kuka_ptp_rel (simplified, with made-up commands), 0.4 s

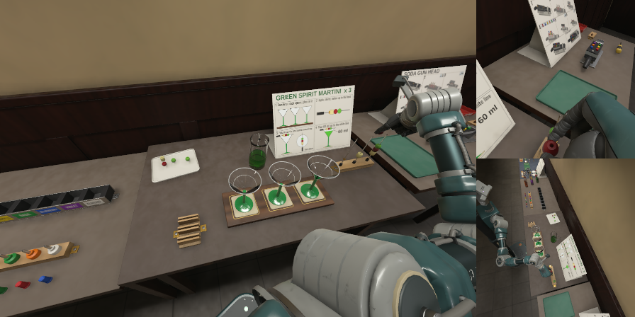R joints 127 126 -94 90 42 -79 70, 188 -787 1043, 41 -11 -91, -27 -96 0, 6, tips 16 31 124, 16 59 126, 7 45 63, -10 43 56, -22 42 51. Torso joints 696. Base. Head -38 46. Camera 113 -56 1419, 55 -42 -72, -61 -79 0

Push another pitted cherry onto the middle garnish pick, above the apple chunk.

PTP_REL {A1 0.42, A2 -0.94, A3 -2.47, A4 -1.78, A5 -0.34, A6 2.04, A7 1.05}
GRIP(0.0)
